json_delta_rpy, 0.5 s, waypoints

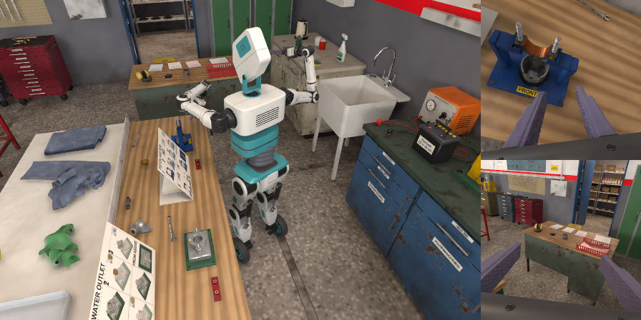R 390 -495 563, 98 8 -19, 7 -100 -6, 128. L 594 148 193, 28 45 -85, 95 -5 30, 48. Base. Camera -1095 954 1235, 63 -46 -62, -61 -79 -2

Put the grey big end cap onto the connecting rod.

{"right": {"position": {"x": -0.1, "y": 0.3, "z": 0.2}}, "left": {"position": {"x": 53.1, "y": 55.5, "z": 79.5}, "rotation": {"roll": -25.8, "pitch": -5.0, "yaw": 21.2}}, "base": {"forward": -0.2, "left": -0.1, "turn_left": 0.0}}
